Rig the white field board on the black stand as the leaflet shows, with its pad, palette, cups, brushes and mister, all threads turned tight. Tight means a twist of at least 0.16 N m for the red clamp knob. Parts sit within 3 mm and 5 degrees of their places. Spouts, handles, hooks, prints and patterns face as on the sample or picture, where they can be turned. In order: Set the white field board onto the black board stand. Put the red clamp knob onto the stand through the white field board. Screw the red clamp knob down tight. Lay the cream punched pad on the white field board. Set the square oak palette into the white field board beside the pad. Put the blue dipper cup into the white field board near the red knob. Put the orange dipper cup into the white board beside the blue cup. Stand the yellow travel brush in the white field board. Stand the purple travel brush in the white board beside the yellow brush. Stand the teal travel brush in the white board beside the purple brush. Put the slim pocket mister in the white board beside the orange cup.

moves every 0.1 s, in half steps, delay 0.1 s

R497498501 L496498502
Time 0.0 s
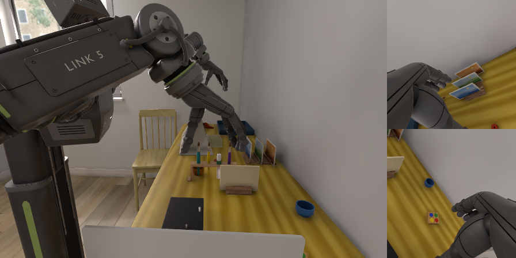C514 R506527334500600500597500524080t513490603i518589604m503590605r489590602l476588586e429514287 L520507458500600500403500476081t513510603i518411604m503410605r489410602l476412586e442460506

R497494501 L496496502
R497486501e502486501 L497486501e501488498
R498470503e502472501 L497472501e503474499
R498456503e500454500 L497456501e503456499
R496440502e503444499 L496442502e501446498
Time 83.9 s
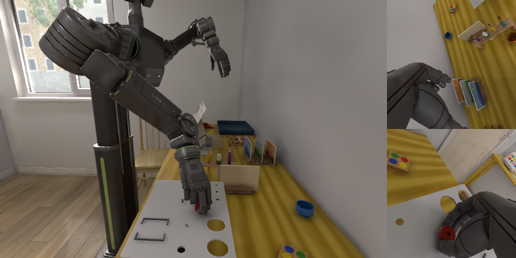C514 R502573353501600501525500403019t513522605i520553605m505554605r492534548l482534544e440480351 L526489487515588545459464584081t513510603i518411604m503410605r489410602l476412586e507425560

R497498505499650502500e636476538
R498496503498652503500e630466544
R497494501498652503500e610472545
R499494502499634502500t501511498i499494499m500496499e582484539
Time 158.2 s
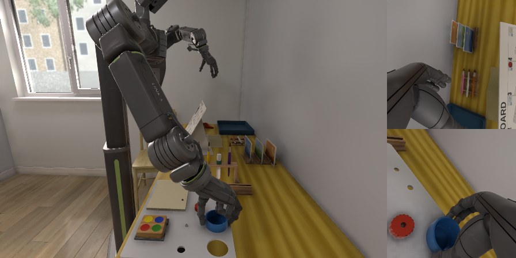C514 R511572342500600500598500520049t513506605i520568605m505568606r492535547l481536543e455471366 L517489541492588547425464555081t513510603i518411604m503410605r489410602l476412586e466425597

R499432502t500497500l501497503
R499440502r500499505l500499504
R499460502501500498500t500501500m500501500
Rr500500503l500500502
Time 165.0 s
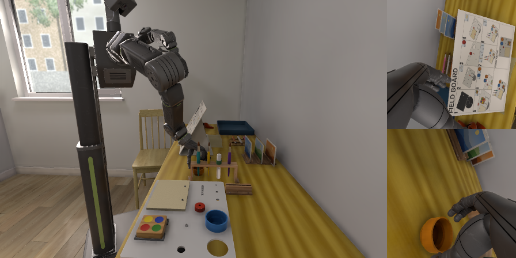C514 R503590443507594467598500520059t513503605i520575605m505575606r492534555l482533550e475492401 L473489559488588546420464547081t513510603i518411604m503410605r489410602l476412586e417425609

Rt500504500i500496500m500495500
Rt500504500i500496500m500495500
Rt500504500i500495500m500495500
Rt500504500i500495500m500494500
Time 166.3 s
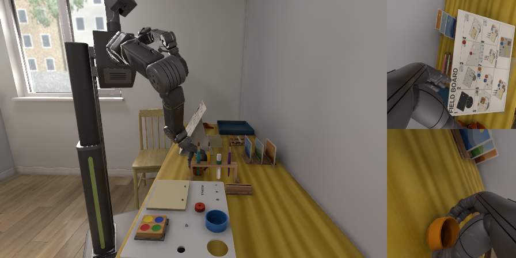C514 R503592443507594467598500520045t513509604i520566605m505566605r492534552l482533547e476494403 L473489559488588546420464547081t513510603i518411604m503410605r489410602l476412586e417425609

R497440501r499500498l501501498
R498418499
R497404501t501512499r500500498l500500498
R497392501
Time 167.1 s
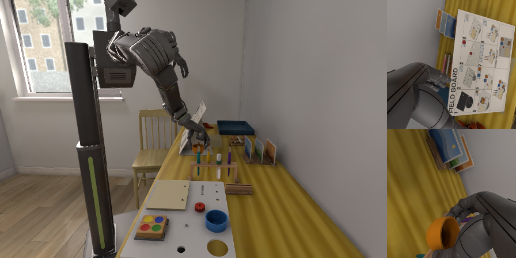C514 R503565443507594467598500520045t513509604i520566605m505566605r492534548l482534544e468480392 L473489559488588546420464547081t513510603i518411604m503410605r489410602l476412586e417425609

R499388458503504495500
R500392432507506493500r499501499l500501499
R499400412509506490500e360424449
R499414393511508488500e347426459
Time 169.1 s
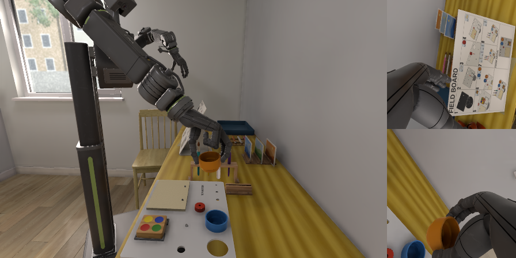C514 R507542349511596475599489500045t513509604i520566605m505566605r491535547l482536543e427452380 L473489559488588546420464547081t513510603i518411604m503410605r489410602l476412586e417425609

R507588401488508514500
R504596418488508511500
R505598436488508511500
R506578456491506510500e583568520
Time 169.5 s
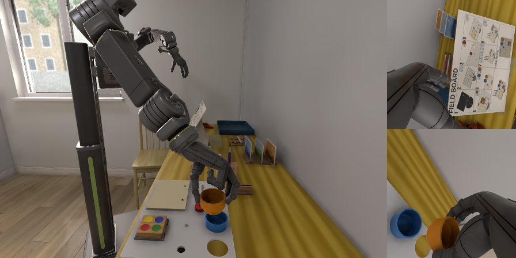C514 R507557333503595470600496496045t513509604i520566605m505566605r491535547l482536543e439463379 L474489559488588546420464547081t513510603i518411604m503410605r489410602l476412586e417425609

R508554470
R507534478492502504500
R506520487
hold
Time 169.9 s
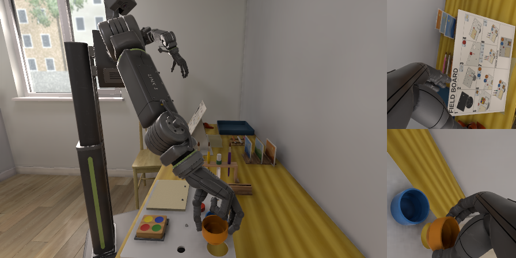C514 R508566328499594467600500495045t513509604i520566605m505566605r491535547l482536543e452472383 L474489559488588546420464547081t513510603i518411604m503410605r489410602l476412586e417425609

hold
hold
hold
hold
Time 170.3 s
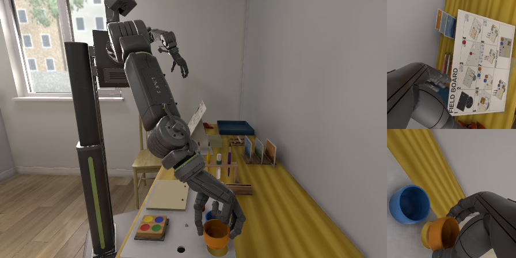C514 R509567327499594466600499494045t513509604i520566605m505566605r491535547l482536543e456474384 L473489559488588546420464547081t513510603i518411604m503410605r489410602l476412586e417425609

hold
hold
R496498502
R495496504
hold
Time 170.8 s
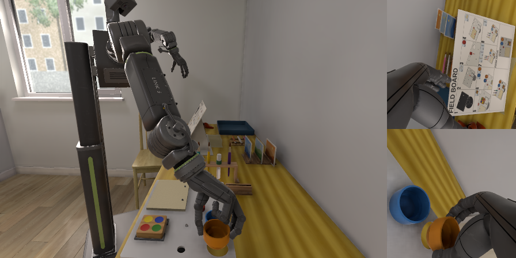C514 R509567327498594466600499494045t513509604i520566605m505566605r491535547l482536543e456474384 L473489559488588546420464547081t513510603i518411604m503410605r489410602l476412586e417425609

hold
R498498503
hold
hold
hold
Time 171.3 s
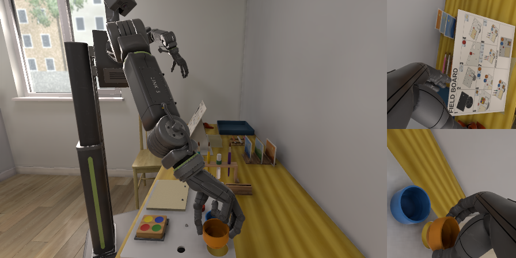C514 R509567327499594466600499494045t513509604i520566605m505566605r491535547l482536543e455473384 L473489559488588546420464547081t513510603i518411604m503410605r489410602l476412586e417425609

R500502500
R501506498498500499500
R504512498497500501500
R504516498
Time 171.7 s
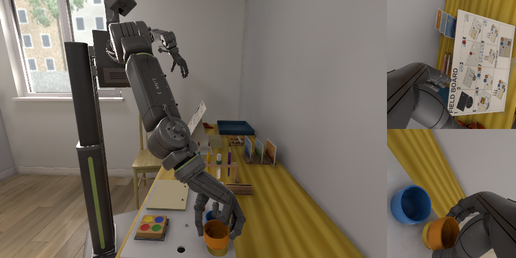C514 R509568327499594466600499494045t513509604i520566605m505566605r491535547l482536543e457474385 L473489559488588546420464547081t513510603i518411604m503410605r489410602l476412586e417425609

R502520501
R499520502
R499518502
R497514501
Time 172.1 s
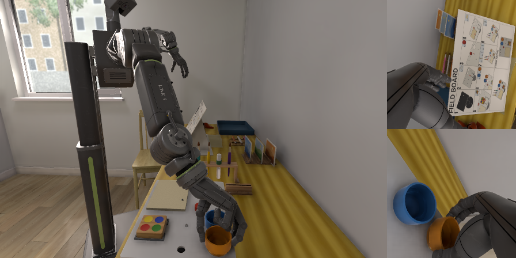C514 R510571327498594465600500494045t513509604i520566605m505566605r491535547l482536543e461478387 L474489559488588546420464547081t513510603i518411604m503410605r489410602l476412586e417425609

hold
hold
hold
hold
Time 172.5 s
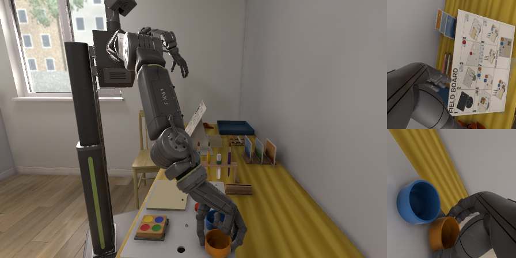C514 R510573327498594465600500494044t513509604i520566605m505566605r491535547l482536543e462480388 L473489559488588546420464547081t513510603i518411604m503410605r489410602l476412586e417425609

Rt500509500i499496500m500494499r500501500
R496498502500498500500t500503500i500499500m500498500e495502497
Rt500499500i500501500m500501500r500499500e493502496
R496498502500500500500i500502500m500502500r500499500
R496490502t500499500i500502500m500502500
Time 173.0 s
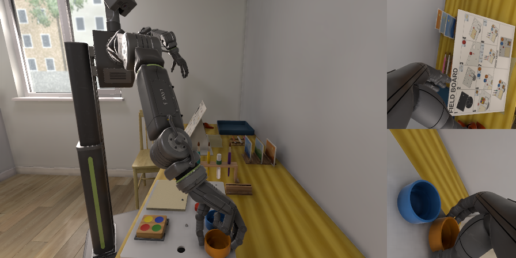C514 R510573327498594465600500495047t513507604i520567605m505567606r491535547l482536543e462480388 L473489559488588546420464547081t513510603i518411604m503410605r489410602l476412586e417425609

R497476505t500498500i500503500m500503500
R496452517502494501500t500495500i500506500m500507500r500500501l500499501
R497430534503486502500t500504500i500497500m500496500r500499508l501497507e434426465 Le501498498
R496410555508474503500t500511500i500489500m500490500r500499508
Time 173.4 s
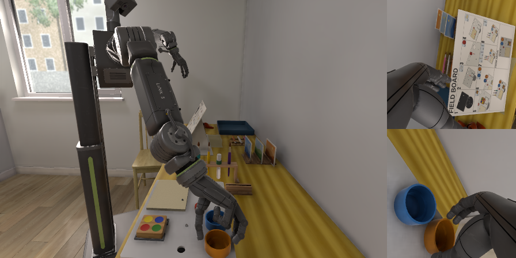C514 R509569328498594465600501496055t513504604i520571605m505572606r491535548l481535543e459476386 L474489559488588546420464547081t513510603i518411604m503410605r489410602l476412586e417425609

R500396575509462504500t500513500i500488500m500488499
R504394594511454505500t500511500i500495500m500494499l500500502
R506402610510450507500t500504500i500498500m500497500
R506418624512450508500t500503500i500499500
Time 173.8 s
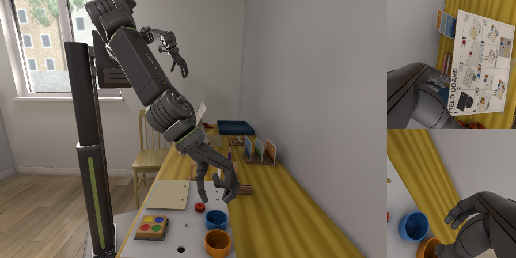C514 R509555339502595469599503515030t513518605i520560605m505560605r491534555l482533550e447461381 L473489559488588546420464547081t513510603i518411604m503410605r489410602l476412586e417425609

R504434633513450509500i500497500m500498500
R500448640513450509500i500499500m500499500
R498458643513450509500
R498468646513452509500i500501500
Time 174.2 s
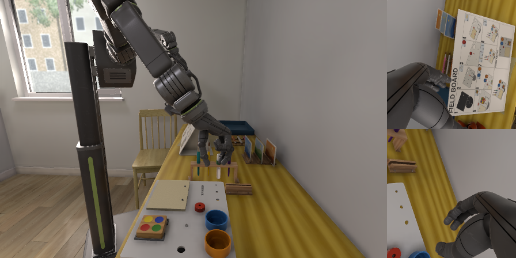C514 R511544360505597476591506541026t513519605i520558605m505558605r491534555l482533550e444447383 L474489559488588546420464547081t513510603i518411604m503410605r489410602l476412586e417425609

R500476647515452510500
R499486649515452510500
R499494649516452508500
R499502649514450507500
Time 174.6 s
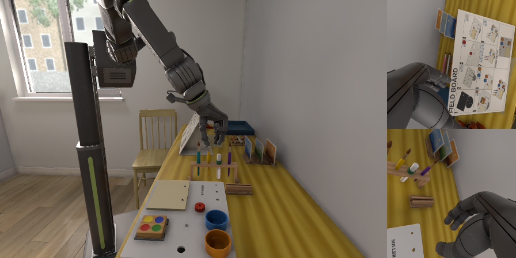C514 R511540383505598483577506564026t513519605i520559605m505558605r491534555l482533550e446439386 L473489559488588546420464547081t513510603i518411604m503410605r489410602l476412586e417425609

R498510646513452509500
R498520646513452509500
R498532643515452510500
R499542634513452509500
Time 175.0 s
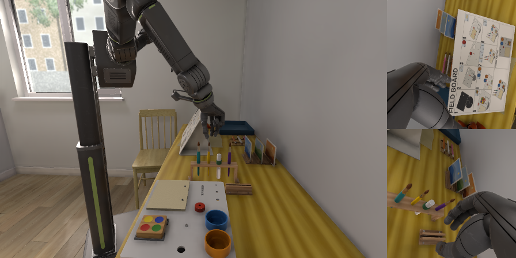C514 R512542407504600491557505582026t513519605i520559605m505558605r491534555l482533550e452439388 L473489559488588546420464547081t513510603i518411604m503410605r489410602l476412586e417425609

R499548623513456509500
R499544598511464505500
R498534571509474504500
R496520541
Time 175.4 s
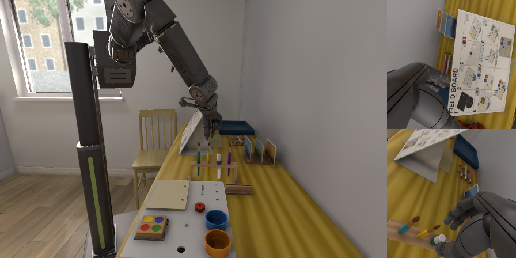C514 R512550426501600498536501593026t513519605i520559605m505558605r491534555l482533550e461446390 L474489559488588546420464547081t513510603i518411604m503410605r489410602l476412586e417425609

hold
hold
hold
hold
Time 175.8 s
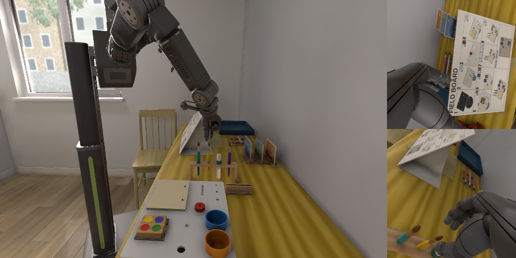C514 R512552429500600500532500595026t513519605i520559605m505558605r491534555l482533550e463450390 L473489559488588546420464547081t513510603i518411604m503410605r489410602l476412586e417425609

R500510500
R500522500
R502542501500498500500
R503556499t500503500i500497500m500497500
R501564498t499505500i500495500m500495500
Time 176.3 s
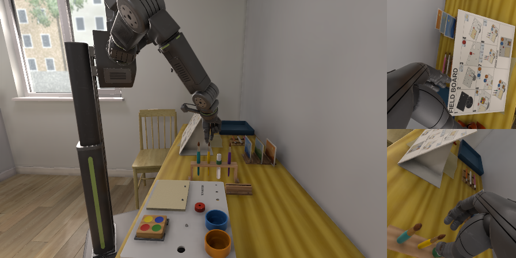C514 R512555429500600500532500595026t513519605i520559605m505558605r491534555l482533550e464454389 L473489559488588546420464547081t513510603i518411604m503410605r489410602l476412586e417425609

R499564497t499505500i500495500m500495500
R498554499t500505500i500495500m500495500
R497540501t500505500i500495500m500495500
R496524499t500505500i500495500m500494500
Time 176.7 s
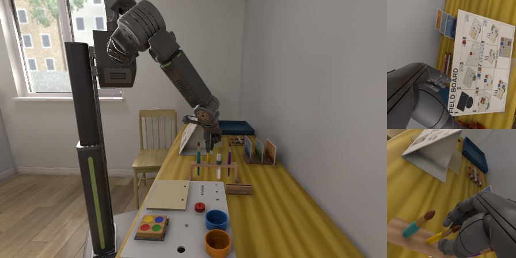C514 R513565429500600500531500595015t512525605i520553605m505553605r491534555l482533550e463466388 L474489559488588546420464547081t513510603i518411604m503410605r489410602l476412586e417425609

Rt500505500i500494500m500494500
Rt500505500i500494500m500494500
Rt500505500i500494500m500494500
R497498501t500504499i499498499m500498499
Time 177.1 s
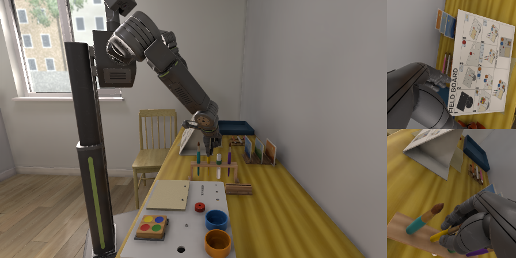C514 R513568429500600500531500595004t513530605i520547606m505546606r491534555l482533550e461471387 L473489559488588546420464547081t513510603i518411604m503410605r489410602l476412586e417425609

Rt501509497i498497498m500498498r500500499l500500499
Rt501513495i498495497m499496497r500500497l501500498
Ri499493497m499495497
Rt501512496i498491497m499493497r500500498l501500498
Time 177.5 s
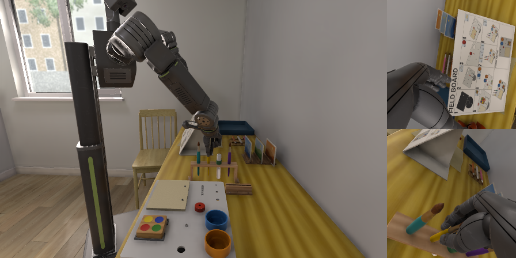C514 R513568429500600500531500595002t513532605i520548606m505545606r491534554l482533549e461471387 L473489559488588546420464547081t513510603i518411604m503410605r489410602l476412586e417425609

Ri498490496m500496498r500500498l501500498
Ri497489496m500499500r500500498
Rt503510496r500500498l500500498
hold
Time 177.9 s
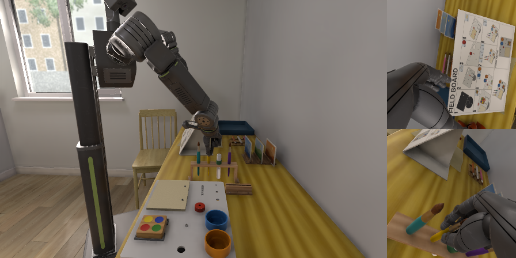C514 R513568429500600500531500595000t512534604i521547606m505541604r492534551l483533547e461471387 L473489559488588546420464547081t513510603i518411604m503410605r489410602l476412586e417425609

R497498498r500500498l500500498
hold
Rt503506498i498492497m501502501r500501498l500501499
Rl500501499
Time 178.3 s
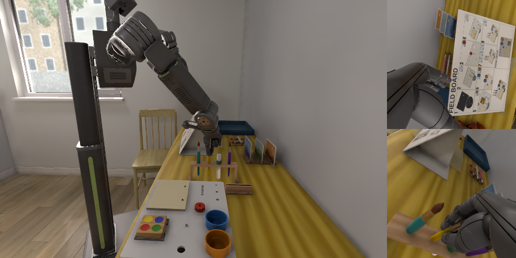C514 R513568429500600500531500595000t512534604i521547606m504541604r492533549l482533545e461471387 L473489559488588546420464547081t513510603i518411604m503410605r489410602l476412586e417425609

Ri498491497
Rt502507498r500501499l500501499
hold
R496492502i497490496r500501499
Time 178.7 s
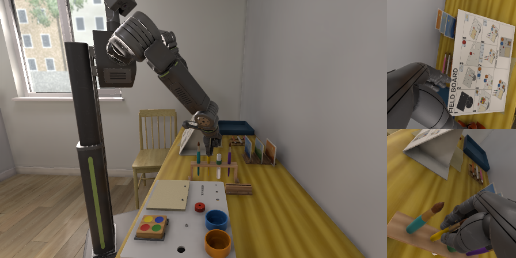C514 R513568429500600500531500595000t512533604i521547606m505541604r492535548l482534543e461471387 L473489559488588546420464547081t513510603i518411604m503410605r489410602l476412586e417425609

R496482502
R496464502
R496444502t503507498i497492497m500502501
R498426496500502500500
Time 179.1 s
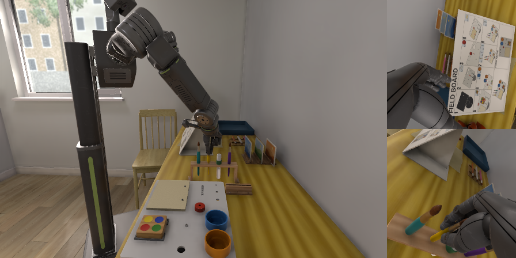C514 R513566429500600500531500595000t512533604i521547606m505541604r492535547l482534543e463467387 L473489559488588546420464547081t513510603i518411604m503410605r489410602l476412586e417425609

R496416488500504500500t503509497i497490496l500501500
R495412468500510500500t503510496m500501501
R496414445500520500500t503511496i497489496r499501500
R498424414500530500500
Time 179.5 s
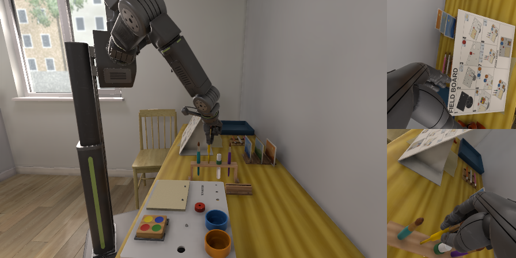C514 R513554428501600500533500594000t512534604i521547606m505542604r492535547l482535543e464453389 L474489559488588546420464547081t513510603i518411604m503410605r489410602l476412586e417425609

R497438390500538500500
R499456372500542500500
R499474362500544500500
R500494360499544502500
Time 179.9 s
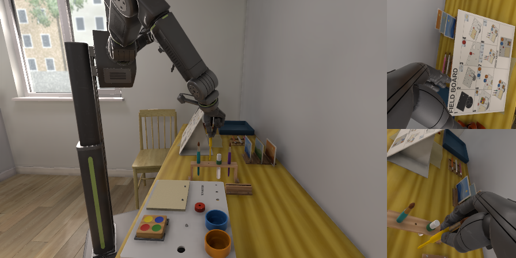C514 R513544412501600500550499587000t512534604i521548606m505542605r491536547l481535543e457443389 L473489559488588546420464547081t513510603i518411604m503410605r489410602l476412586e417425609

R500512365499544502500
R499522384497538501500
R500524411498530499500
R499518441498520499500
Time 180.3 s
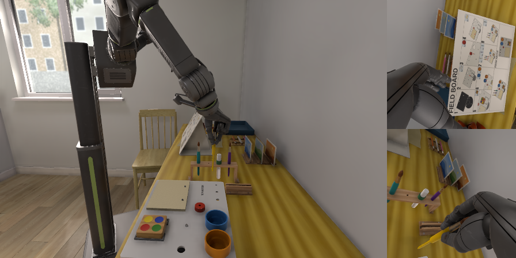C514 R513544390500600501569499573000t512534604i521548606m505542605r491536547l481535543e454445387 L473489559488588546420464547081t513510603i518411604m503410605r489410602l476412586e417425609

hold
Rt503506498i498491496m501501500
hold
R497500501
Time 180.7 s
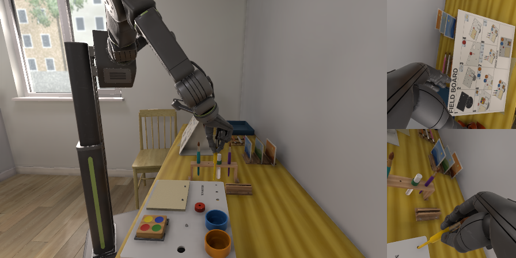C514 R514547383500600500575499566000t512534604i521548606m505542605r491536547l481535543e454447386 L473489559488588546420464547081t513510603i518411604m503410605r489410602l476412586e417425609

Ri497491497m500502501
hold
R497502501
R500506500501500498500
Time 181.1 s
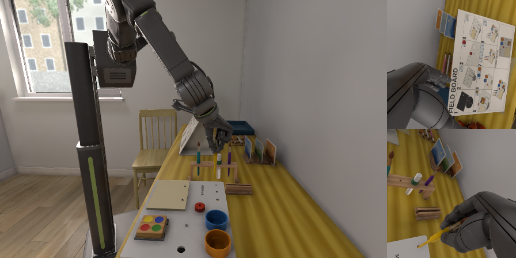C514 R514547383500600500575500566000t513534604i521548606m505542604r491536547l481535543e454448386 L473489559488588546420464547081t513510603i518411604m503410605r489410602l476412586e417425609

R501512498504500498500
R505516496505500496500
R505518496505500496500
R501518498
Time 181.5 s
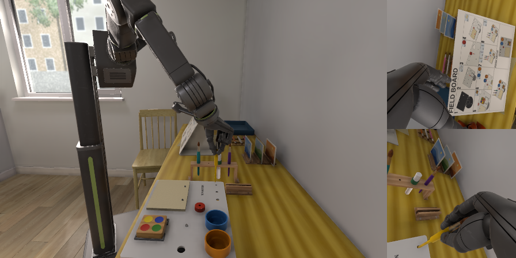C514 R514549382501600502575498566000t513534604i521548606m505542604r491536547l481535543e454450386 L473489559488588546420464547081t513510603i518411604m503410605r489410602l476412586e417425609

R500518500
R497518501
R497518501
R497520501t501507498m500501501
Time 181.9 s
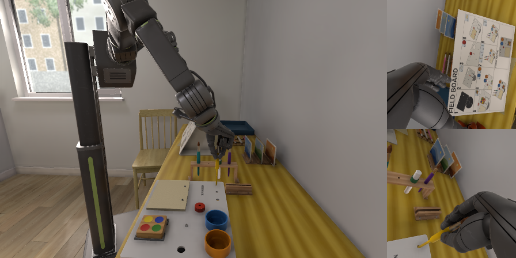C514 R515552382502600503575496566000t513534604i521548606m505542604r491536547l481535543e455453385 L473489559488588546420464547081t513510603i518411604m503410605r489410602l476412586e417425609

R498520499t501508497i497489496
Rt500509497m500500501
hold
hold
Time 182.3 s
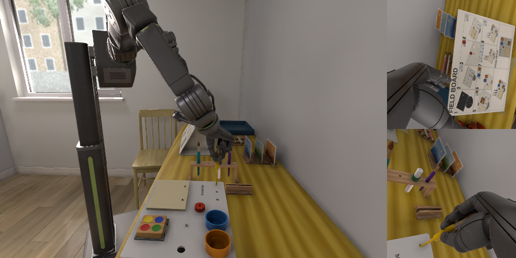C514 R515554382503600503575496566000t514534604i521548606m505542605r491536547l481535543e455455385 L473489559488588546420464547081t513510603i518411604m503410605r489410602l476412586e417425609

R496504502i497489496
hold
hold
R498500499
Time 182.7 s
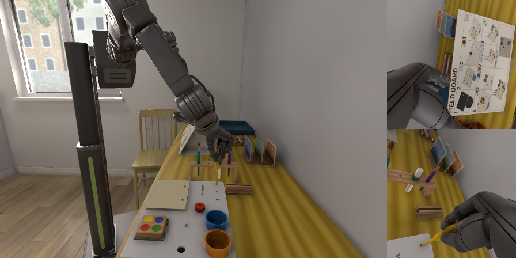C514 R515554382503600503575496566000t514534604i521548606m505541605r491536547l481535543e455455385 L473489559488588546420464547081t513510603i518411604m503410605r489410602l476412586e417425609

R498498499
R497494501
R497490501
R497486501
R497486501
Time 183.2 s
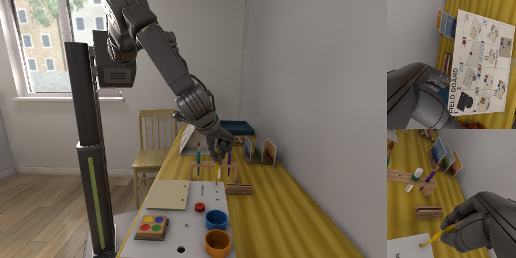C514 R515554382502600503575496566000t514534604i521548606m505542605r491536547l481535543e455455385 L474489559488588546420464547081t513510603i518411604m503410605r489410602l476412586e417425609

R498488503
hold
hold
R497498501
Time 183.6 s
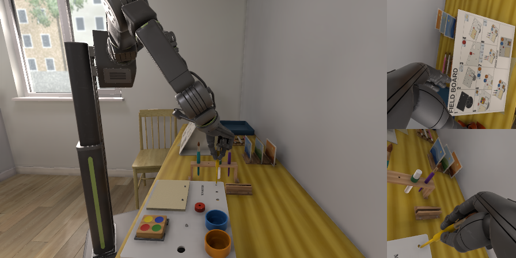C514 R515552382502600503575496566000t514534604i521548606m505542605r491536547l481535543e455453385 L473489559488588546420464547081t513510603i518411604m503410605r489410602l476412586e417425609

hold
Rt499508497m501500499
R497498501501500498500
R496500502502500497500
R494504501505500496500
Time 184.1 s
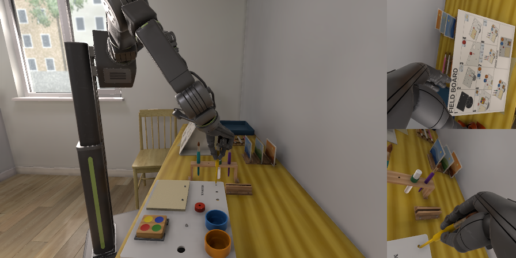C514 R515552382503600503575496566000t513534604i521548606m505542604r491536547l481535543e455453385 L473489559488588546420464547081t513510603i518411604m503410605r489410602l476412586e417425609

R494508501505500496500
R494512501505500496500
R496516502504500498500
R497520501
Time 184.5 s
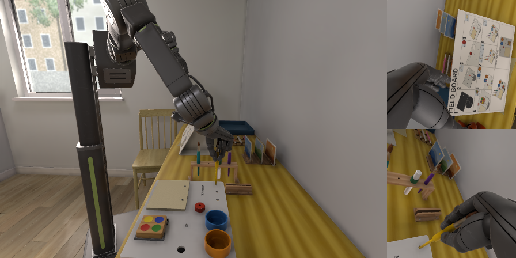C514 R515553382505600506575492566000t513534604i521548606m505542604r491536547l481535543e455455385 L473489559488588546420464547081t513510603i518411604m503410605r489410602l476412586e417425609

R497518501
R497520501
R497518501i497488495m500502501
hold
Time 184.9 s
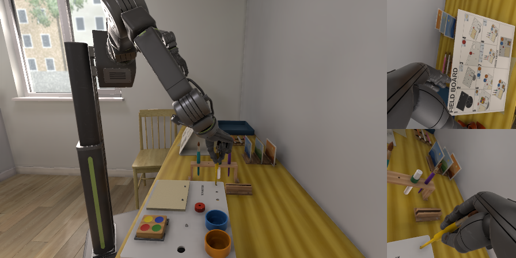C514 R515555382505600507575491566000t511534604i521548606m505541604r491536547l481535543e455457384 L473489559488588546420464547081t513510603i518411604m503410605r489410602l476412586e417425609

hold
Rt503510496i497492497m500497499
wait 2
R497510498
R497506498
R497498498
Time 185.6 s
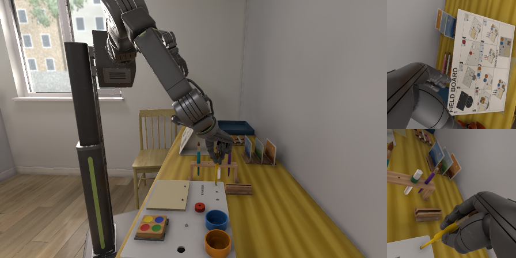C514 R515555382505600507575491566000t512534604i521547606m505541604r491536547l481535543e455458384 L473489559488588546420464547081t513510603i518411604m503410605r489410602l476412586e417425609

R496492499
R496488499
R497484501
hold
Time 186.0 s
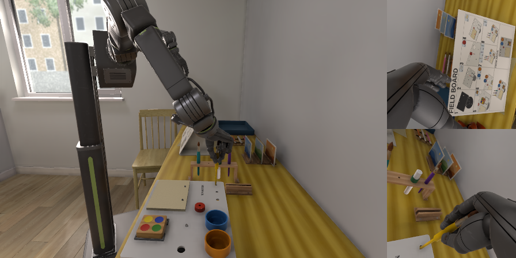C514 R515554382505600507575492566000t512534604i521548606m505541604r491536547l481535543e455457385 L474489559488588546420464547081t513510603i518411604m503410605r489410602l476412586e417425609

R496490502
hold
hold
hold
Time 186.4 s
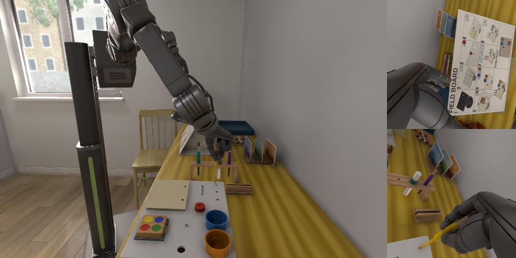C514 R515553382505600507575492566000t512534604i521548606m505541604r491536547l481535543e455455385 L473489559488588546420464547081t513510603i518411604m503410605r489410602l476412586e417425609

hold
R496498502502500497500
R496498502503500495500
R494502501504500493500
